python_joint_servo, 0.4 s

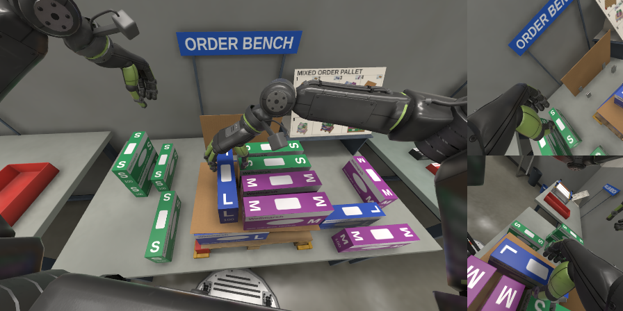R joints 102 22 -92 102 115 -55 -26, 378 66 310, 1 0 -100, -19 98 0, 67, tips 15 5 125, 21 87 125, 4 87 125, -12 88 122, -27 89 109. L joints 108 64 -73 108 82 -92 41, 472 304 447, 0 0 -100, -100 1 0, 30, tips 15 -24 124, 21 -69 125, 4 -69 126, -13 -70 122, -27 -72 109. Torso joints 407. Base. Camera 102 14 655, 67 9 -73, 14 -99 0
right.servo_j([1.775, 0.389, -1.614, 1.785, 2.013, -0.964, -0.450])
right.gripper.move(0.067)
right.move_thumb(0.015, 0.005, 0.125)
right.move_index(0.021, 0.087, 0.125)
right.move_middle(0.004, 0.087, 0.125)
right.move_ring(-0.012, 0.088, 0.122)
right.move_little(-0.027, 0.089, 0.109)
left.servo_j([1.882, 1.123, -1.268, 1.876, 1.436, -1.611, 0.722])
left.gripper.move(0.030)
left.move_thumb(0.015, -0.024, 0.124)
left.move_index(0.021, -0.069, 0.125)
left.move_middle(0.004, -0.069, 0.126)
left.move_ring(-0.013, -0.070, 0.122)
left.move_little(-0.027, -0.072, 0.109)
torso.move(0.407)
base.move(0.000, 0.000, 0.000)

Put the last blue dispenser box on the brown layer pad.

right.servo_j([1.891, 0.669, -1.647, 1.978, 1.975, -0.949, -0.219])
right.gripper.move(0.069)
right.move_index(0.021, 0.088, 0.125)
right.move_middle(0.004, 0.088, 0.125)
right.move_ring(-0.012, 0.089, 0.122)
right.move_little(-0.027, 0.090, 0.109)
left.servo_j([1.879, 1.125, -1.269, 1.878, 1.435, -1.608, 0.722])
left.move_index(0.022, -0.069, 0.125)
left.move_middle(0.004, -0.069, 0.125)
torso.move(0.408)
